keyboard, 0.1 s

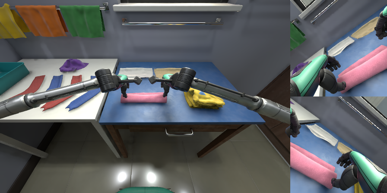R 101 383 411, -7 98 17, 0 -17 99, 48, tips 15 15 124, 21 78 126, 4 78 125, -12 78 122, -28 81 109. L -101 384 407, 7 98 17, 1 17 -99, 48, tips 15 -15 124, 21 -78 125, 4 -78 126, -12 -78 122, -28 -80 109. Base. Head 0 33. Camera 1204, 0 72 69, 100 0 0

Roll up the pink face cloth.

R> s2 L> a1 s2
